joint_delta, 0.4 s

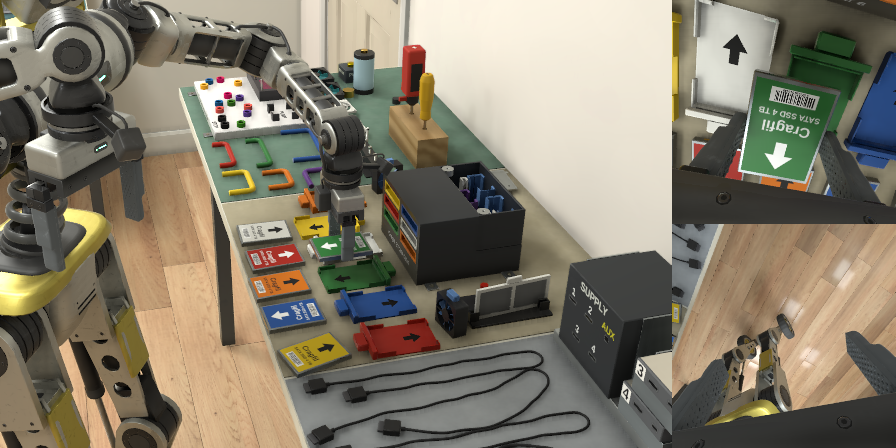R joints 11 116 16 118 -54 100 -131, 290 -349 413, 0 0 -100, -29 -96 0, 110. L joints 57 55 -78 102 -111 79 -102, 412 262 59, -1 0 -100, 51 -86 0, 68. Torso joints 473. Base. Camera 744 -1128 931, -21 84 -50, 97 24 1

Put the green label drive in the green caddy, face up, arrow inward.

R501499499500500500500500 L497431491422480485489488 B500500500
